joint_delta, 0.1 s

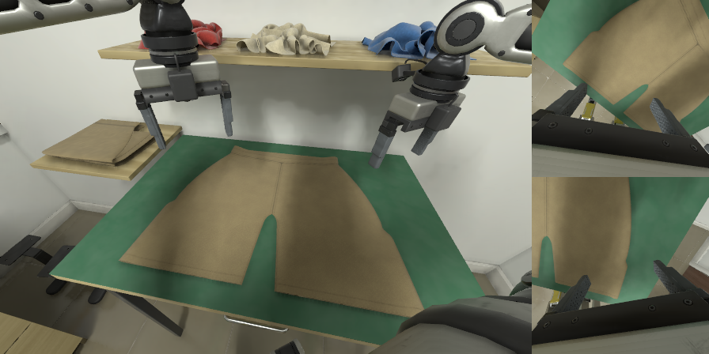R joints 11 106 -2 116 109 -91 24, 324 -406 1003, 0 0 -100, 0 -100 0, 110. L joints 112 3 -93 68 111 -97 65, 464 -32 1054, 0 0 -100, 0 -100 0, 110. Torso joints 359. Base. Head -22 42. Camera 118 -31 1239, 69 -28 -67, -37 -93 0

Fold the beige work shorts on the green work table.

R497510515493514492497500 L509496506488505488495500 T475 B500500500
